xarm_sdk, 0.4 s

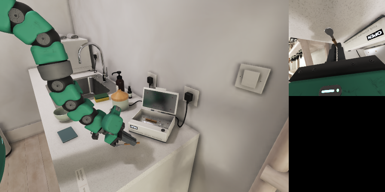R 571 -244 59, 64 -38 -67, 52 85 1, 6. Camera 323 -648 509, 54 71 -45, 79 -61 -1
arm.set_servo_cartesian([570.7, -243.9, 59.4, 179.4, 47.9, 148.0])
arm.set_gripper_position(47)

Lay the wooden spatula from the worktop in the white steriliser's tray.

arm.set_servo_cartesian([626.7, -229.3, 103.9, 178.5, 49.2, 136.5])
arm.set_gripper_position(2)
